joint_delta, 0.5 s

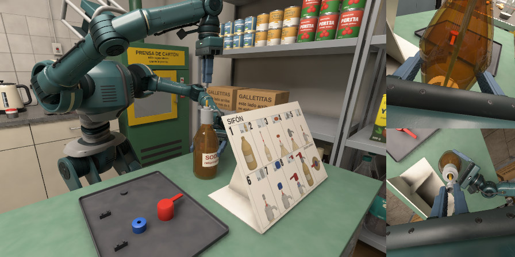R joints 119 -1 -96 43 -65 107 1, 529 -8 350, -1 0 -100, -72 70 1, 13. L joints 77 33 -101 77 -6 40 -104, 532 -12 98, 4 -97 -25, -100 -4 -1, 92. Torso joints 392. Base. Camera 783 -618 382, -43 86 -29, 89 45 1

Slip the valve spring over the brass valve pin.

R481514496538492472505487 L499500501499500501499490 B500500500
